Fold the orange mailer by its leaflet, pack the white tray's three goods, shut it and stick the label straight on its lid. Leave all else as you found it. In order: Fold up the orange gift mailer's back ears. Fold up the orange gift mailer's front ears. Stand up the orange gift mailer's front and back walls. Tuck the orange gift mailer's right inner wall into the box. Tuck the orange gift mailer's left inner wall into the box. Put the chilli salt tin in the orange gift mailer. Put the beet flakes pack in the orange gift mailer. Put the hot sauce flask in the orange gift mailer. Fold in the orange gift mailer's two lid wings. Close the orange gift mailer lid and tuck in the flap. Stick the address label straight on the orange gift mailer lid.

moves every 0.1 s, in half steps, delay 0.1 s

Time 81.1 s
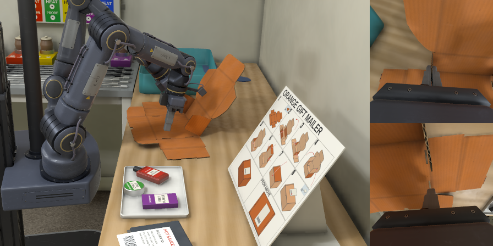C521 R490658638481598496522500402000e449567591 L503652697563576514522500402002e408563714

R521518505 L483508496507500469500
R514514503 L482514495505500476500
R510510502 L478522493
L478528493
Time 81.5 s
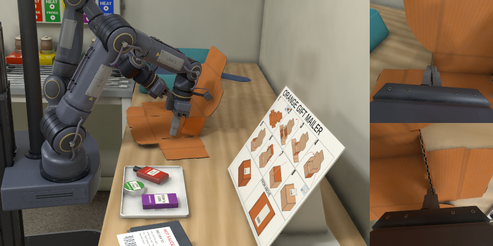C521 R495662638481598496522500402000e454569594 L499653696579559517522500402003e405562712

R500500500500500500518 L478532493
L486528497
hold
L497516500
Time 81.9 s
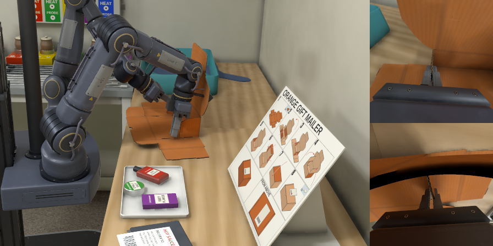C521 R495663638481598496522500402015e454569595 L496655695579559518522500402003e406562711

hold
R499482499502500496500
R496456498502500493500
R493430498503500489500
